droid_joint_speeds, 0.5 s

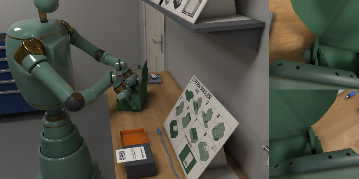R joints 51 24 -70 100 50 -103 -74, 522 -103 32, 55 -8 -83, -13 -99 1, 9. L joints 46 25 -61 97 46 -88 -101, 547 104 31, 57 -8 -82, -13 -99 0, 23. Torso joints 371. Base. Camera 641 -1318 735, -8 89 -44, 100 7 -5

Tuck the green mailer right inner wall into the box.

[0.00, 0.00, 0.00, 0.01, 0.01, -0.01, 0.00, 1.00, 0.00, 0.00, 0.00, 0.00, 0.00, 0.00, 0.00, 0.79, 0.000, 0.000, 0.000, 0.000]
